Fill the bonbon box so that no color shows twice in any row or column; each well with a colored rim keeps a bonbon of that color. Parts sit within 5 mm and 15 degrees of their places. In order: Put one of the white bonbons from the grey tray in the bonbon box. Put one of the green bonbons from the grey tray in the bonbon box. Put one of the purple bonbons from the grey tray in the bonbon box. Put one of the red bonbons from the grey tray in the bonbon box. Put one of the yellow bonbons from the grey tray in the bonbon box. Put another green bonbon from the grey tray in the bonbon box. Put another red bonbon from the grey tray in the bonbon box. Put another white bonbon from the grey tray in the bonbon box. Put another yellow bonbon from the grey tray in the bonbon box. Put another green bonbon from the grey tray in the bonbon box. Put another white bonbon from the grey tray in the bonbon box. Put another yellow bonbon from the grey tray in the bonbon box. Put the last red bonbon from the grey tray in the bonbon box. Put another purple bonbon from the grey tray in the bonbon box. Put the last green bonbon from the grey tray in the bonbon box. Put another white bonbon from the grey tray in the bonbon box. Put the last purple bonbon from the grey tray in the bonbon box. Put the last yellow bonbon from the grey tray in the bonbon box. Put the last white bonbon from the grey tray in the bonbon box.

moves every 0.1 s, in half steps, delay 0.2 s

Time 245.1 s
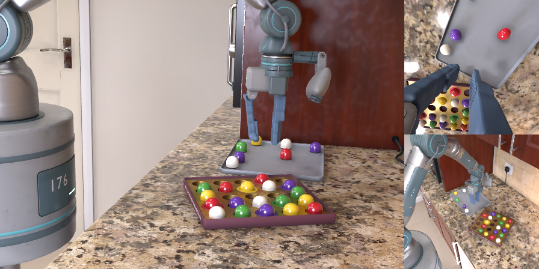C514 R542576548500600499600500499027e471448541

R548510582502508498500
R539518567502508498500
R523524542
R511526519
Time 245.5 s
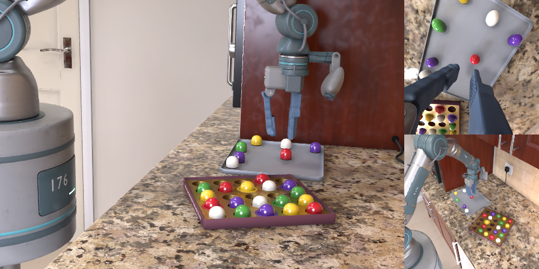C514 R552578564500600499600500494027e476455548

R502516504
hold
R496498498500500500500
hold
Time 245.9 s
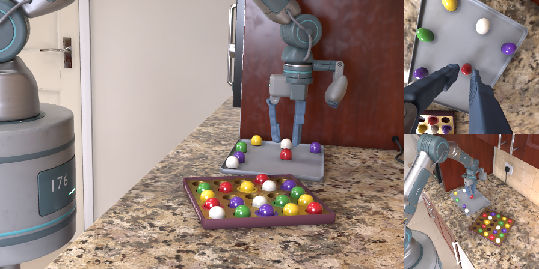C514 R555583569500600500600500493027e480460551

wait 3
R496496498
R496496496
hold
hold
